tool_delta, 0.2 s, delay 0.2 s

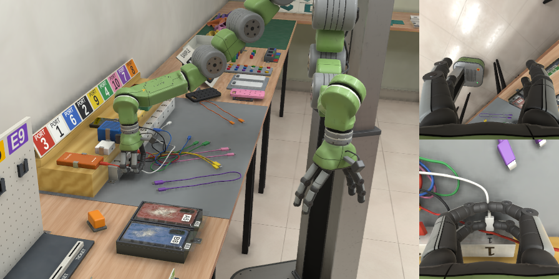R -230 872 1681, 8 100 0, -21 2 -98, 0, tips 18 -8 132, 18 5 131, -18 14 129, -18 -13 130. L 294 638 1111, 0 100 0, -93 0 -38, 126, tips 18 74 147, 18 -74 147, -18 -74 147, -18 74 147. Base. Camera 893, 1 41 91, 100 -3 0

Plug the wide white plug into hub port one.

R488500499t500521481i500469470m500471478r500530477 L500499500 B500500500
